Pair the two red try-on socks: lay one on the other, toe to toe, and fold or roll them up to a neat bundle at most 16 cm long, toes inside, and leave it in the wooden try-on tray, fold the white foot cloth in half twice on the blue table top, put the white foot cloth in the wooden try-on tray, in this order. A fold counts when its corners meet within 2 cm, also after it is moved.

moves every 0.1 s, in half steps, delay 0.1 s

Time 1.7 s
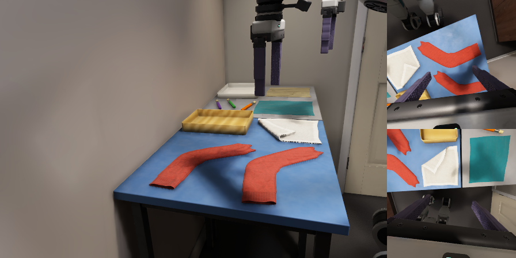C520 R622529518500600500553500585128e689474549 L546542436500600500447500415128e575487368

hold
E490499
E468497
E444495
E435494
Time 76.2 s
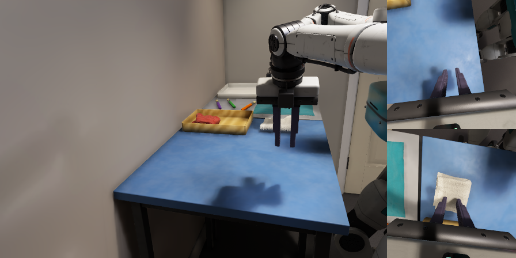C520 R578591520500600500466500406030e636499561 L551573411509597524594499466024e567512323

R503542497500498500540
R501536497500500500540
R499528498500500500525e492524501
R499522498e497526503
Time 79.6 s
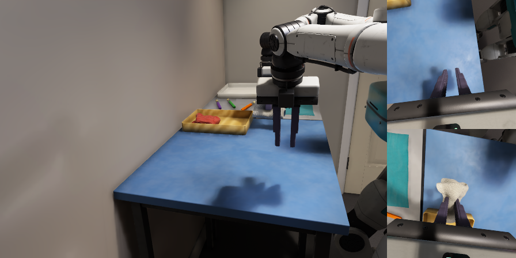C520 R566580526501600500466500406018e630498558 L551573411509597524594499466024e567512323

R410502546
R410504546
R412504545
R417504541
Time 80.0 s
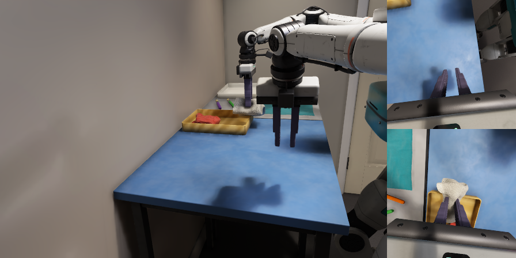C520 R547580535501600499465500406018e616501551 L551573411509597524594499466024e567512324

R435504533
R456504525501502502500
R475502513
hold
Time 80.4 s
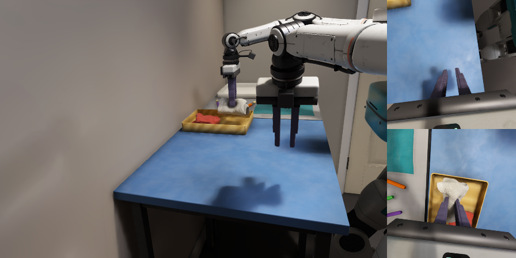C520 R534581542501600499465499406018e608504544 L551573411509597524594499466024e567512324

hold
hold
hold
hold
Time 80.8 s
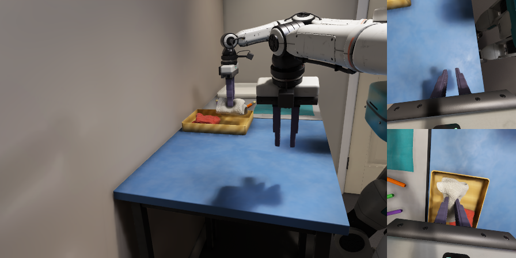C520 R534581542500600499465499406018e608504544 L551573411509597524594499466024e567512323

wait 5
R500518500
R498538501
R497550497503500501500
R494550489
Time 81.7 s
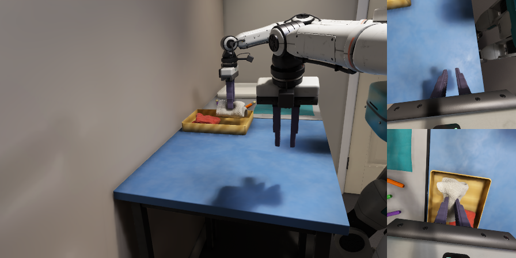C520 R534586542501600499464500407018e607507544 L551573411509597524594499466024e567512323

R492544479
R491538476
R495532487
R501526504
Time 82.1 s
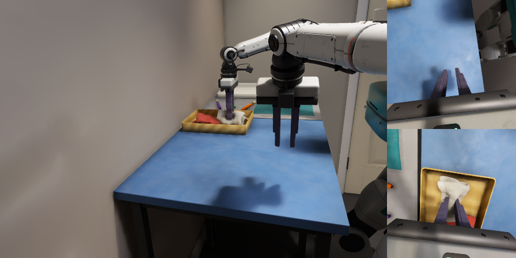C520 R532596538500600500465500406018e605512542 L551573411509597524594499466024e567512323

R503524507
R504522505
R501516504
hold
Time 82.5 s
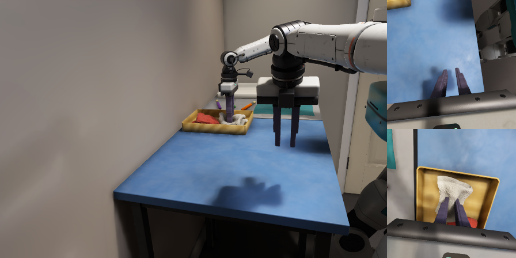C520 R532598538499600500465500406018e605513543 L551573411509597524594500466024e567512323

R503514503
hold
R503514503499500498540
R503516503499500498540
R503516503501500497540
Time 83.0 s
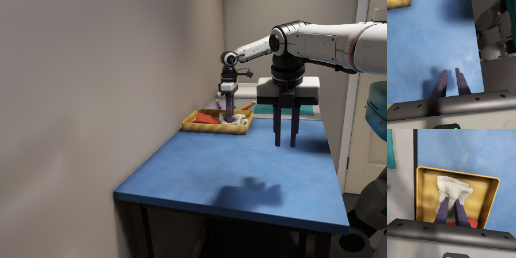C520 R532598538499600500465500407018e605513543 L551573411509597524594499466024e567512323

R503516503502500499540
R503516501500500500540
R503514501499500498520
hold
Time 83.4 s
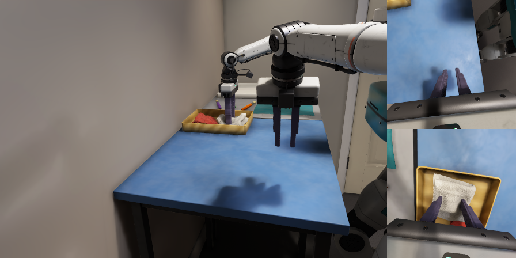C520 R532599539499600500464500407058e605513543 L551573411509597524594500466024e567512323

R503512501
R503510501
hold
R502508499
hold
R503506501
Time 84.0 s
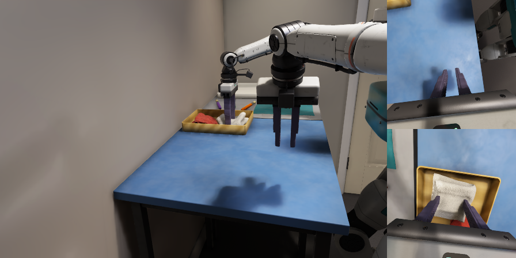C520 R532599539500600500464500407072e605513542 L551573411509597524594499466024e567512323

R503494501
R502476499e504478500
R505448502496500501500
R507418508489500504500
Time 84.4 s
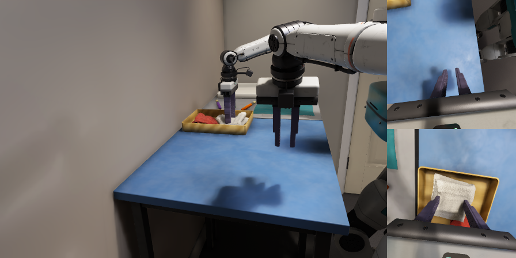C520 R532595539500600500464500407073e606509543 L551573411509597524594499466024e567512323

R519414527476500509500
R534428551462500512500
R544448567456500514500
R547462568457500516500
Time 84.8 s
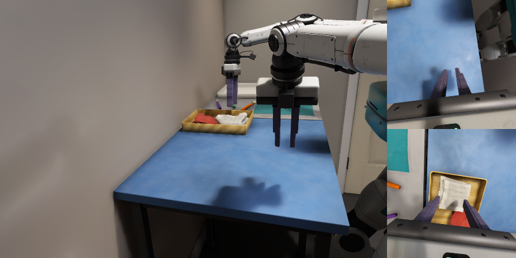C520 R538578547492598479465478409073e619507554 L551573411509597524594499466024e567512323

R540474556464500513500
R530482540475500507500
R517490523486500503500
R508496510494500502500
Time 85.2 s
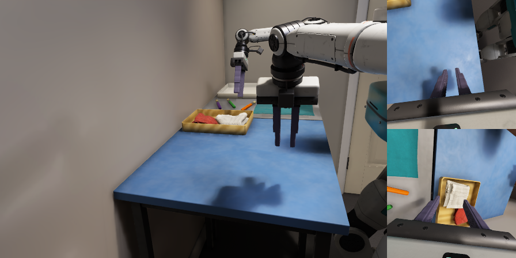C520 R545573558484589457468454417073e626511559 L551573411509597524594499466024e567512323

hold
R499500498
hold
hold
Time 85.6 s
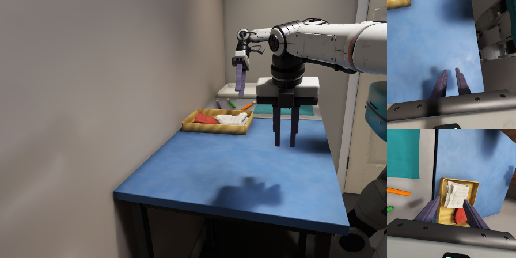C520 R546573558484588456469453418073e626511559 L551573411509597524594499466024e567512323

hold
hold
hold
hold
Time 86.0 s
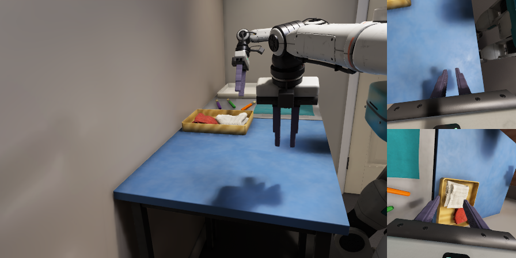C520 R546573558484588456468453418073e626511559 L551573411509597524594499466024e567512323

hold
hold
hold
hold
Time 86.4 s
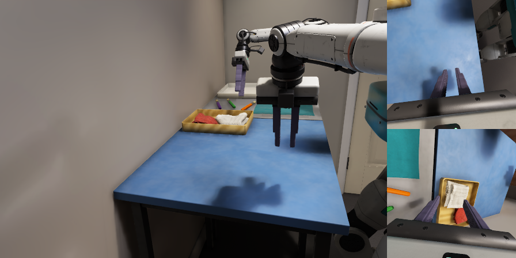C520 R546573558484588456468453418073e626511559 L551573411509597524594499466024e567512323

done
